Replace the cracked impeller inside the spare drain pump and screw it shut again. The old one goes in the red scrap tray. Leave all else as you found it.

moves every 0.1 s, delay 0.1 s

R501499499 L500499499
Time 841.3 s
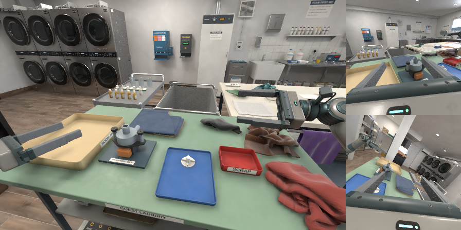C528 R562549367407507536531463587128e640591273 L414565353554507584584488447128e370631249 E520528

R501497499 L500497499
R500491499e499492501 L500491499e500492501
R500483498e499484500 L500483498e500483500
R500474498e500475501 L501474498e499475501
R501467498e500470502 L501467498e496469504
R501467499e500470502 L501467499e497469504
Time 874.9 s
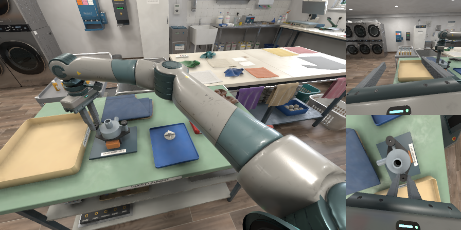C539 R418608362500600500469500405035e503546350 L351562254479507597597487522128e395627150 E475540

R501499500500564500500
R502499500500570500500
R502499500500571500500
R502499500500572500500
R502499500500572500500
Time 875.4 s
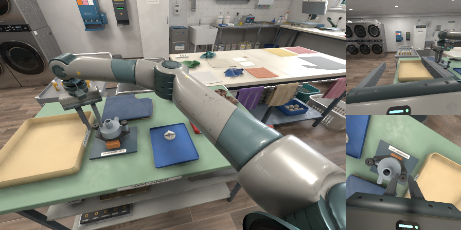C539 R418608362500600500405500469035e503546350 L351562254479507597597487522128e395627150 E475540

R502499499500572500500
R502499499500572500500
R501499499500572500500
R501499499500572500500
R501499499501572500500
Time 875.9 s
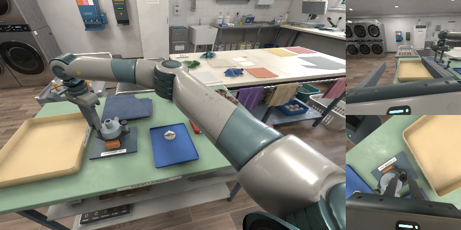C539 R418608362500600500424500565035e503545351 L351562254479507597597487522128e395627150 E475540

R502499499501572500500
R502499499500573500500
R502499500500573500500
R501499500500573500500e498503498
R501499500500572500500
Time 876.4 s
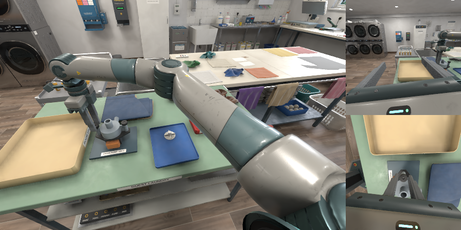C539 R418608362500600500516500599035e503545350 L351562254479507597597487522128e395627150 E475540

R501499499501572500500
R502499499501572500500
R502499499501572500500
R502499500500572500500
R501499500500572500500
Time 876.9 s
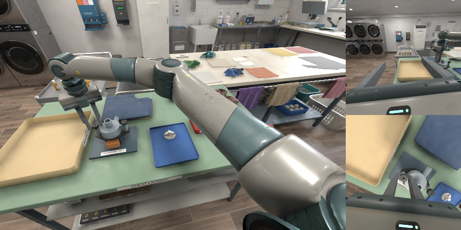C539 R418607362500600500593500538035e503544350 L351562254479507597597487522128e395626150 E475540

R501499500500572500500
R501500499500572500500
R502499499500572500500
R502499499500572500500
R502499499501573500500
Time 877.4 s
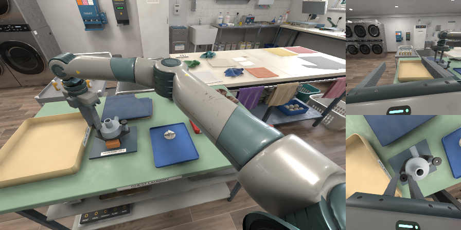C539 R418607362500600500581500441035e503544350 L351562254479507597597487522128e395626150 E475540

R501499499501565500465
R501499499500527500500
R501499499500483500500
R501499499500449500500
R501499499500434500500
